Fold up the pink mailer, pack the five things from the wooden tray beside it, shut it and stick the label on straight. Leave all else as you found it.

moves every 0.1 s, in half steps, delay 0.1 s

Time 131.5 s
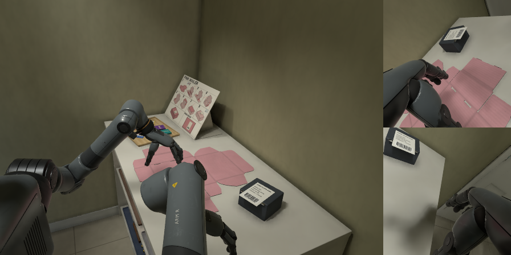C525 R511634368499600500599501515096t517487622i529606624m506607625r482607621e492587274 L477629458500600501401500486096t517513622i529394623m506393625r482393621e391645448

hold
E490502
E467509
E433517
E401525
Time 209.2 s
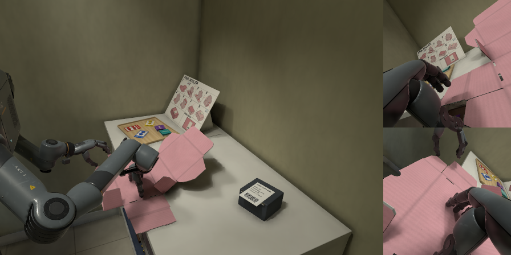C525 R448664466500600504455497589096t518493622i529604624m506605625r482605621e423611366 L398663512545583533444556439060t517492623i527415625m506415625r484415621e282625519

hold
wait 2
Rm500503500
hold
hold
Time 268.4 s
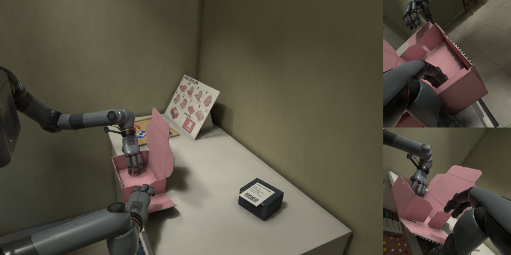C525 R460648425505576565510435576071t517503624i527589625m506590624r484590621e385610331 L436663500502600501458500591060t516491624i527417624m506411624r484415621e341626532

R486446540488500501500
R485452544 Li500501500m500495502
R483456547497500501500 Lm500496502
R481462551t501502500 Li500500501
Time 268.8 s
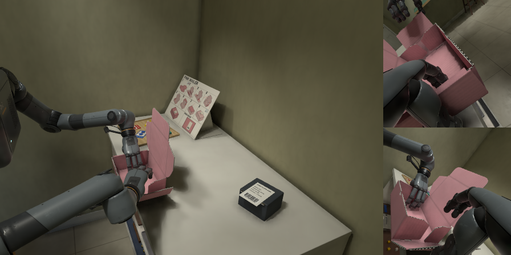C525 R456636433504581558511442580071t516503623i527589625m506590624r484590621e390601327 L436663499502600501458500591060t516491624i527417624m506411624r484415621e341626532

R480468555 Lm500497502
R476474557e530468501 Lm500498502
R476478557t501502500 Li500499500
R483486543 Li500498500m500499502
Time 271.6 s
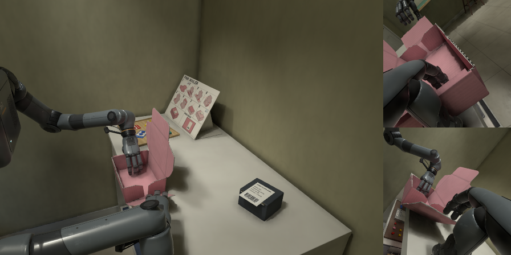C525 R474649408495583556491444582060t517509623i527585625m506585624r484586621e400609337 L436663499502600501458500591061t516491624i527413625m506414625r484415621e341626532

R500544504494500499500 Li500499500
hold
Li500500499m500508501
hold
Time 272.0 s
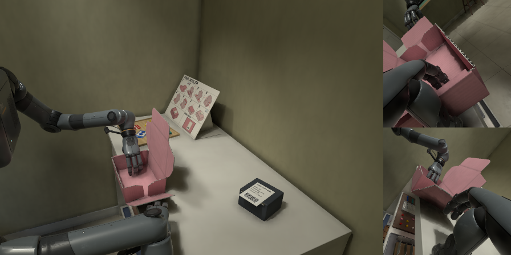C525 R474657408495584553491446584060t517509623i527585625m506585624r484586621e400610339 L436663499502600501458500591061t516491624i527413625m506414625r484415621e341626532

Li500501500
Li500502501m500508501
R500500504
Li500502500
Li500503500
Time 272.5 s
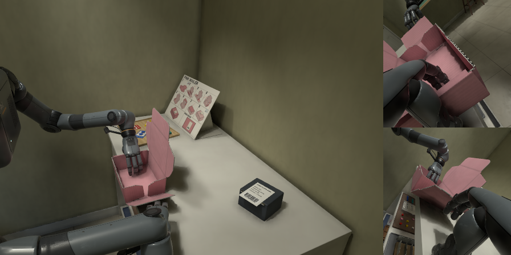C525 R474657408496584553491446584060t517509623i527585625m506585624r484586621e400610339 L436663499502600501458500591060t516491624i527413625m506415625r484415621e341626532

hold
hold
R489494534514498502500 Li500503500
R475486565527494503500
R473476575527486503500 Li500504500
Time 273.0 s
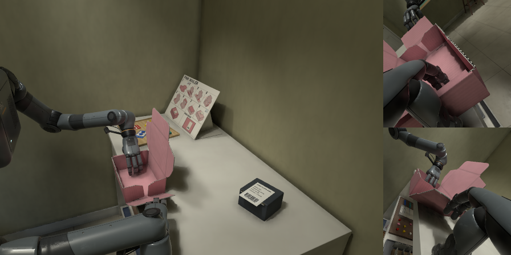C525 R471655415493578562490438578060t517509623i527585625m506585624r484586621e399614341 L436663499502600501458500591060t516491624i527414625m506415624r484415621e341626532

R477466575523480504500
R480462574518474504500e533510534
R481464572514470504500
R478476578513468506500
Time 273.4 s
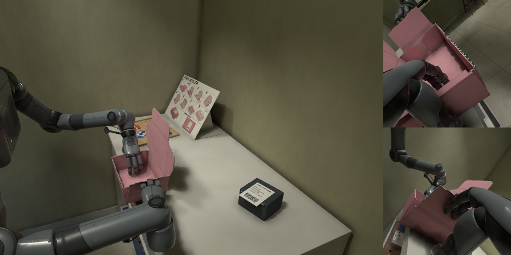C525 R465646431479568570478427565060t517509623i527585625m506584624r484586621e405617349 L436663499502600501458500591060t516491624i527414624m506415624r484415621e341626532

R477492580513470506500t500501500i500499500r500498500 Li500504501
R481500566513482506500 Lt501500500
R483502547511494505500t500502500
R485508537t500501500m500499500 Lm500507500
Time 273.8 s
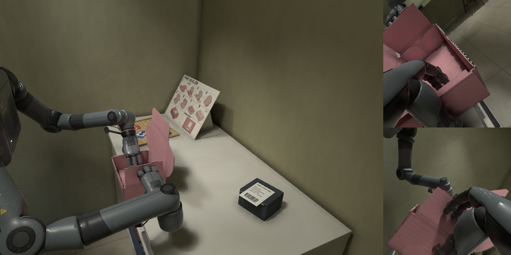C525 R460645445466560572473420554058t517509623i527582625m506585624r484584621e410620359 L436663499502600500458501591060t517491624i527415625m506415625r484415621e341626532

R486516535t500500501i500502500m500500501r500501500 Li500504500
R488524532496502498500t500499500i500503500e498504504
R489530530489502495500
R494534524482500492500 Lm500504500
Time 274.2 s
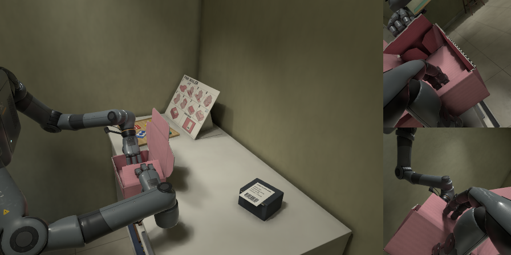C525 R457649451467563571472422556059t517509624i527585625m506584625r484585621e409622361 L436663499502600500458500591059t517491624i527415625m506417625r484415621e341626532

R497536516476500489500t500502500i500498500m500498500r500498500
R499532513469500486500t500505500i500497500r501494500 Li500505499
R497524512465500484500t500508500i500495500 Lm500503500
R496518514464502484500t500506500
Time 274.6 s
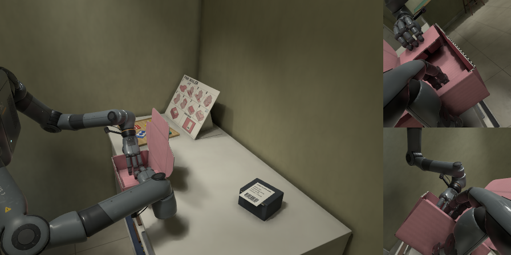C525 R456654453474578557465438570056t517513624i527585624m506585625r484581621e411619359 L436663499502600500458500591059t517491624i527414624m506417624r484415621e341626532

R496514514463502485500r500499500 Lm500502501
R497512512463500485500r500499500
R500508511464500484500t500504500i500495500m500496500r500499500 Li499506501
R500506511464500482500i500495500 Lm500501502
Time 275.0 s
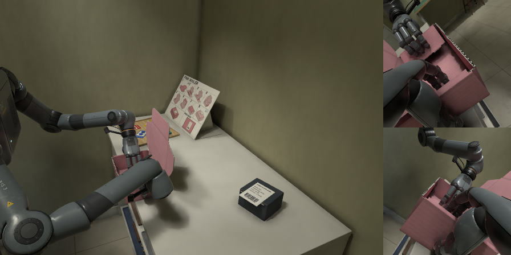C525 R455657454484593533459463584049t517516624i527581624m506582625r484580621e415614357 L436663499502600501458500591059t517491624i527414624m506417624r484415621e341626532

R499508508465500484500m500496500
R499510506471502487500t500504499i500495500m500496499r500499500
R503512503476502489500t501505499 Li499507500
R504512502478500490500i500496500m500497500r500499500 Lm500501501
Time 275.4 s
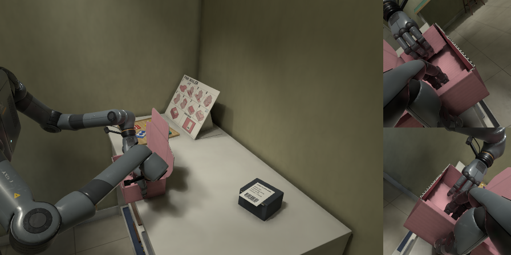C525 R455659455495599512457487589041t517520623i526577625m506578624r485579621e419610357 L436663499502600501458500591059t517491624i527414625m506416624r484415621e341626532

R502510501480500491500t500504500i500496500m500498500r500499500
R503508499487500494500m500498500 Li499508500m500500501
R505508498493500497500t500503500i500496500m500497500r500499499
R506508496493500497500t500503500i500496500m500497500r500499499
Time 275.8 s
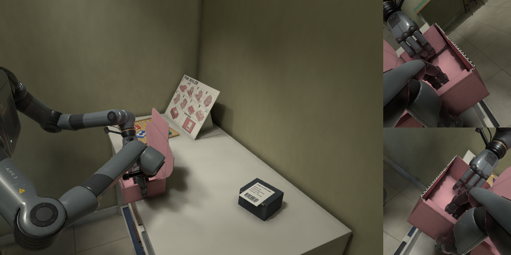C525 R455660454500600502456499590035t517523623i526574625m506575624r485578621e421608359 L436663499502600500458500591059t517491624i527414625m506416624r484415621e341626532

R506506496495500498500t500503500i500496500m500497500r500499500 Lm500499501
R506506496496500498500t500503500i500496500m500497500 Lm500499502
R504504495t500503500i500496500m500497500 Li499509500
R504504495t500503499i500496499m500497500r500499500 Lm500499502
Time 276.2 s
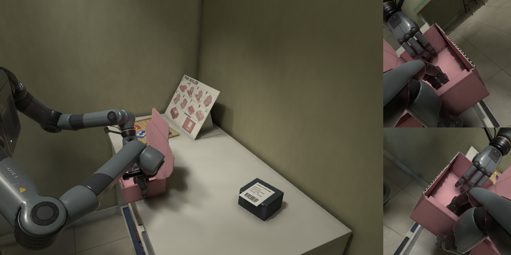C525 R456661452501600499457502590029t517527623i526572625m506572624r485577621e421608358 L436663499502600500458500591059t517491624i527414625m506416624r484415621e341626532

R506504496498500499500t500504499i500495499m500496500
R506504496t500505499i500494499r500498500 Lm500498501
R505502498498500499500t500505499m500497499
R506502496t500505499i499493499m500496499
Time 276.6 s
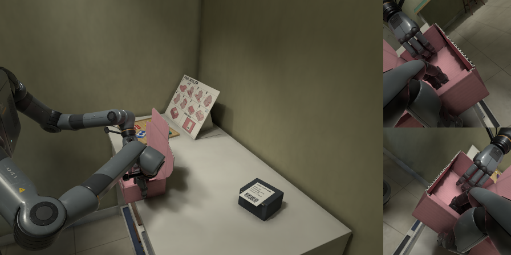C525 R456661452502600498457503590022t517532622i526570625m506571625r485576621e421608358 L436663499502600500458500591059t517491624i527415625m506416624r484415621e341626532

R507502494496500500500t501505499m500495499r500498500
Rt501505499i499492498m500495499
Ri499491498r500498500 Lm500498502
Rt500505499i499490498m500493499r500498500 Li499509500
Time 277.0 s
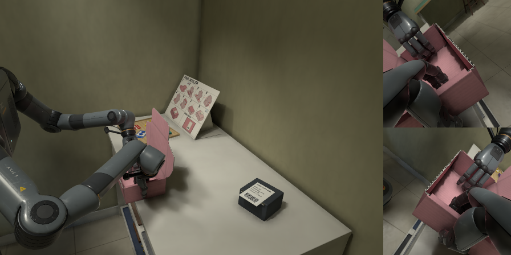C525 R456661451502600496456504590018t518535621i526570625m506570625r485574621e422607358 L436663499502600500458500591060t517491624i527415625m506415624r484415621e341626532

Rt500506498i499489498m500493498r500498499
Rt500507498i499489498m500493498r500497499
Rt501509497i499488497m500493498
Rt501509497m500493498
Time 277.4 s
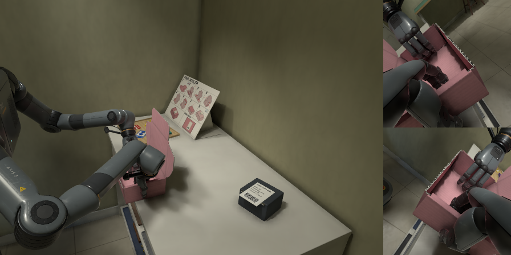C525 R456661451502600496456504590014t517537621i525567625m506568624r485571620e422607358 L436663499502600500458500591059t517491624i527416625m506415625r484415621e341626532

Rt501510497i499488497m500493498r500499500
Rt501511496i499488497m500493498r500499500 Li499507500
Rt502511496
Rt502512496i499489497m500494499r500498500 Lm500497501
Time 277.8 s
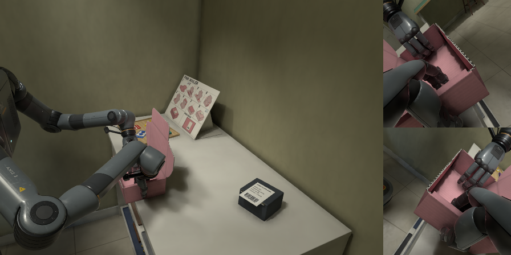C525 R457661450502600496457505590006t517541620i525562624m506563624r485570620e422607358 L436663499502600500458500591058t517491624i527416625m506416625r484415621e341626532

Rt502512496i499489497m500495499
R503500503502500501500t501506498i500495499m500498500r500499500 Li499506500
R503498503504500502500t500500499i500501500m500500499r500501500e502494496 L494526508m500496501
R502498505505500502500t500499500m500502500r500503500
R502496505507500503500t500499499i500502499m500502499r500503500 Li499506500
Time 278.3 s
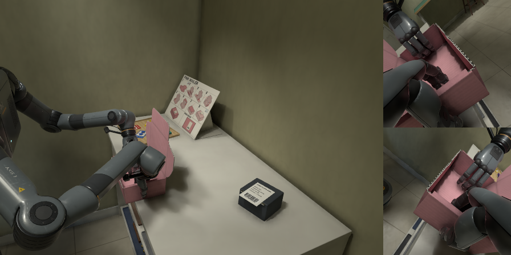C525 R457661450502600498457503590007t517539621i525563624m506563624r485569620e422607357 L436663499501600500458500591059t517491624i527416625m506415624r484415621e341626532

Rt500499500i500502500m500503500r500503500
Rt500500499i500502500m500502500r500501500 Li499506500
Rm500501500r500499500
Rt500492503i500497501m500497501r500496501 L495526506
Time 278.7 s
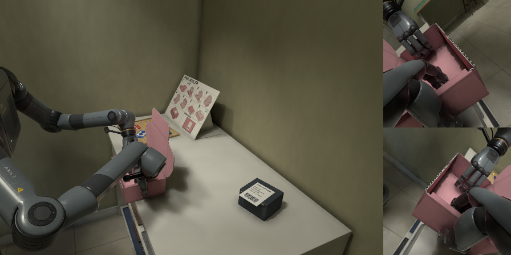C525 R456660451500600501457500590012t517537621i525565624m506566624r485572620e421607357 L436663499501600500458500591059t517491624i527415625m506415624r484415621e341626532

Rt500491503 Li499506500
R502502501m500497501r500496501
Ri499494500m500495500r500495500
Ri499494500m500495500r500495500
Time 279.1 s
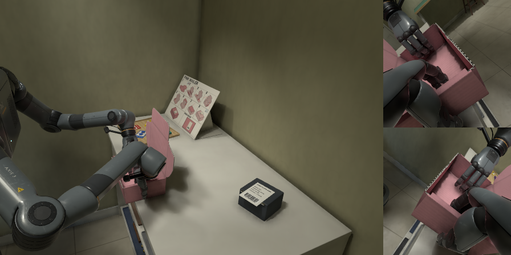C525 R456660451500600501457500590017t517528624i525561625m506562625r486567621e421607357 L436663499501600500458500591060t517491624i527415625m506415624r484415621e341626532

Ri500496500m500495500r501494500
Rt500503500i500497499m500499500r501493500
Rt501512497i499493497m500498498r501490500
Rt502521494i499488495m500496497 Lm500498502
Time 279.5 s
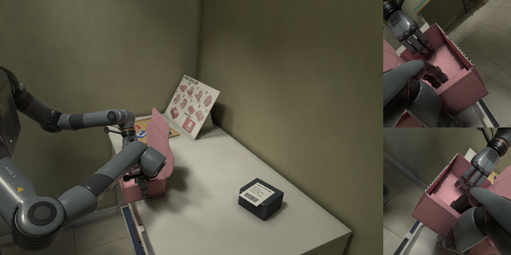C525 R456660451500600501456500590012t517531623i525559625m506559625r486559621e421607357 L436663499501600500458500591060t517491624i527415625m506414624r484415621e341626532

Rt502525490i499484493m500493496r500495498
Rt502519492r501493497
Rt502520492i499484494m500493498
Rr500495498
Rr500495498
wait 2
R504502500500500500500t502516494i499487495m500495498 L495480506
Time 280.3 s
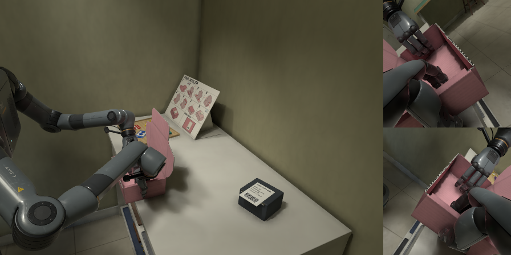C525 R456660451500600501456499590004t517537622i524557625m506557624r487557621e421607357 L436663499502600500458500591060t517491624i527415625m506415625r484415621e341626532

Rt502513495i499489495m500496498r500496498 L496434505
Rt502511496i499491496m500497498 L502400501i500498500m500501500
Rt501509497i499492497m500498499r500497499 L501396498504498502500t500502500i501493500m500501499r500498500
Rt501508497r500498499 L501416494500490500500t500505500i501490500m500498498r500495500
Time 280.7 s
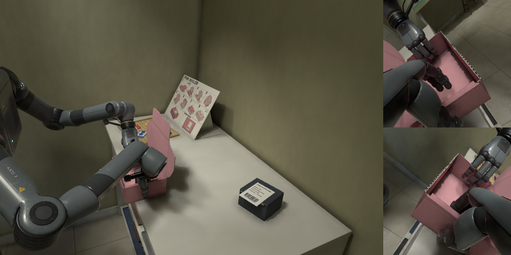C525 R457660451500600501456499590005t517536622i524556624m506557624r487556621e421607357 L435648500500600503458497591058t517491624i527420625m506413626r484415621e344622536

Rt501508498i499493498m500499500 L503442488496480498500i501492500
Rt501507498 L502466486497470497500
Ri500494498r500499500 L502478486498466495500
L504484482496466494500r500499500
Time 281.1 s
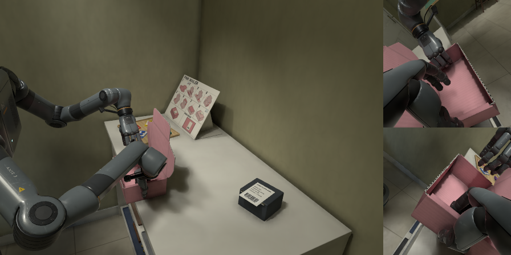C525 R457660451500600501456499590006t517535622i524556625m506557624r487556621e421607357 L435636497501600502442499582068t517496624i527410625m506411624r484411621e343623535

Rt501507498 L505486480494464493500
L505488480496464494500
L505488480496464494500
Rr500498499 L504488482496464494500
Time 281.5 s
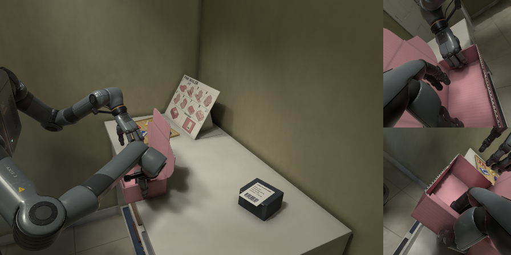C525 R457660451500600501456499590006t517535622i524556625m506557624r487556621e421607357 L437633493506600500422505563069t517496624i527410625m506410624r484410621e340627532

L504488482496466494500
L503488479496466494500
Rr500499500 L503488479496464494500
L504488482496464494500
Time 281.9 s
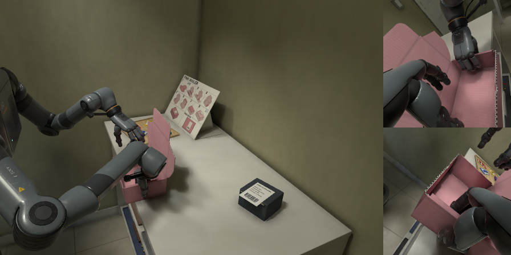C525 R457660451500600501456499590006t517535622i524556625m506557624r487556621e421607357 L438630489511599499408510539069t517496624i527410625m506410624r484410621e339630527

L504488482496466494500
L504488482498466495500
L503486484499466493500
L503482484499468488500
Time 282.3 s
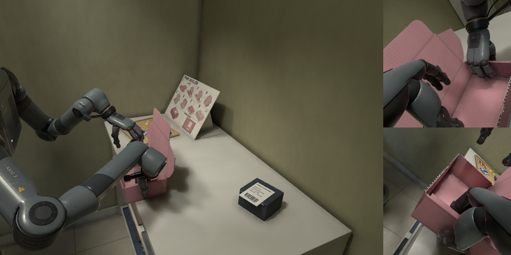C525 R457660451500600501456499590006t517535622i524556625m506557624r487556621e421607357 L439627485516599500402516512069t517496624i527410625m506410624r484410621e340633521

L504476482498472484500
L502470481502478477500
L499464482504482471500
L498462484503482469500
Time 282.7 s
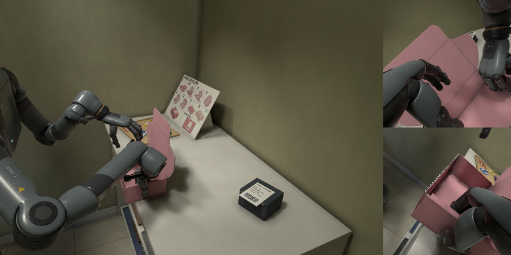C525 R457660451500600501456499590006t517535622i524556625m506557624r487556621e421607357 L440621482530595504405530493069t517496624i527410625m506410624r484410621e339635516

L499462487506482468500
L501462487506484468500
L506462487505484469500
L515464491505484469500
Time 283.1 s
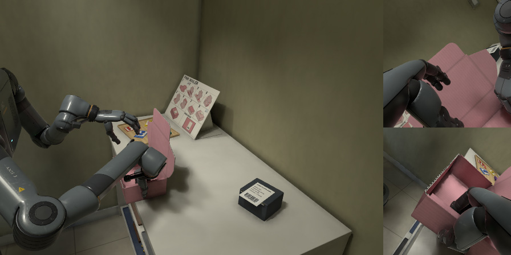C525 R457660451500600501456499590006t517535622i524556625m506557624r487556621e421607357 L440612479551585513417553482069t517496624i527410625m506410624r484410621e338637513

L529464498506484468500
L558468513507488470500
L583472526509490471500e543482511
L593474533510492474500e550478516
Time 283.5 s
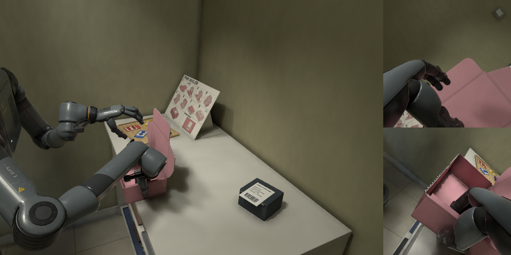C525 R457660451500600501456499590006t517535622i524556625m506557624r487556621e421607357 L450603481567570523434571477069t517496624i527410625m506410624r484410621e344635513

L588476533509494475500e547478512
L555484520505496485500e528486506
hold
L501500503
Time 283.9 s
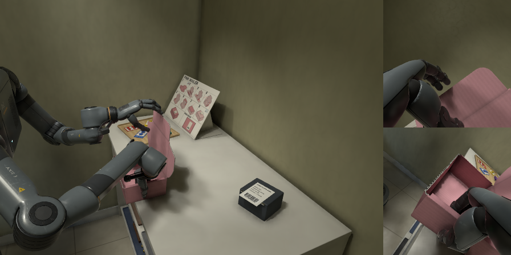C525 R457660451500600501456499590006t518535622i524556625m506557624r487556621e421607357 L465598486575559530446581478069t517496624i527410625m506410624r484410621e351632514

hold
hold
hold
B504500500
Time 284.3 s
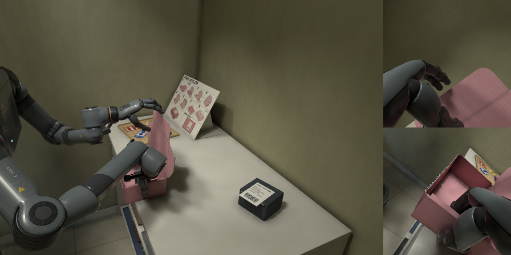C525 R457660451500600501456499590006t518535622i524556625m506557624r487556621e421607357 L465599486575559530446581478069t517496624i527410625m506410624r484410621e351632514

B516500500
B531500501
B544500501
R509504504 L511506505 B551500502
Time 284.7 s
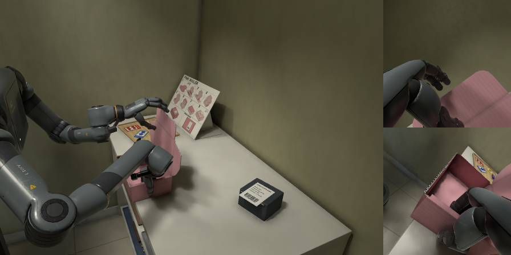C525 R467660456501600501456499590006t517535622i524556625m506557624r487557622e432607362 L476598491576558530446581478069t517496624i527410625m506410624r484410621e362632519

B553500501
B549500501
B540500501
B526500501
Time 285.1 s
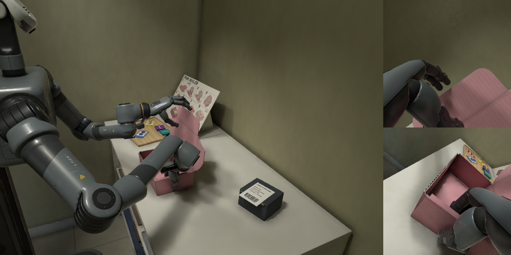C525 R487660466500600501456499590006t517535622i524556625m506557624r487557622e452607371 L496599501575559530446581478069t517496624i527410625m506410624r484410621e381632528

hold
hold
hold
hold
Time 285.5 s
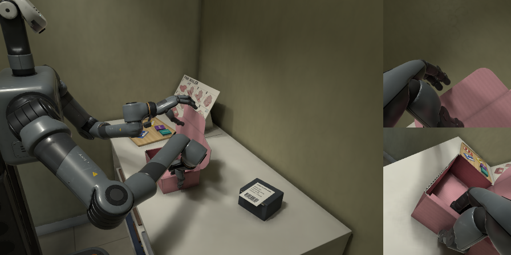C525 R489660467500600501456499590006t518535622i524556625m506557624r487556621e454607372 L497598502575558530446581478069t517496624i527410625m506410624r484410621e383632529

hold
hold
hold
R498498499 L502502501
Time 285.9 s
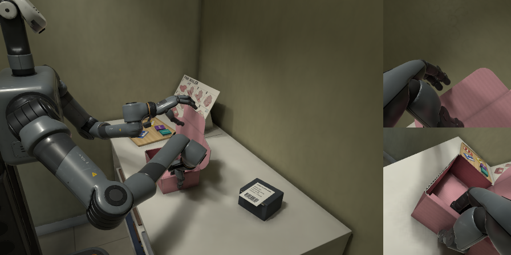C525 R489660467500600501456499590006t518535622i524556625m506557624r487556621e454607372 L497598502575559530446581478069t517496624i527410625m506410624r484410621e383632529

L528520506501502498500
L551538512502504496500
L541548512502502495500
L514548504502500490500
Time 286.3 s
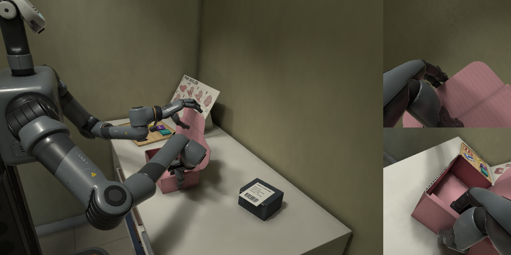C525 R489660467500600501456499590006t518535622i524556625m506557624r487556621e454607372 L505605504577556530447583480069t517496624i527410625m506410624r484410621e384631530

L484532493507500479500
L467514485511500472500e470504522
L467514485511500470500i499505501
L473516488512500468500i499507501
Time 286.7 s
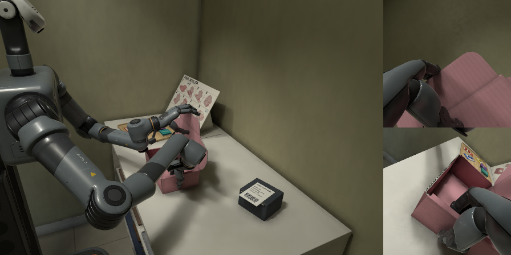C525 R489660467500600501456499590006t517535622i524556625m506557624r487556621e454607372 L500607501586538533465592485072t517496624i528405624m506410624r484410621e379632533

R502500501 L476520489513502466500t499500500i499508501
L480524491512502468500i499509501
L478528490511500476500i499510501
L473534488507500485500t500501500
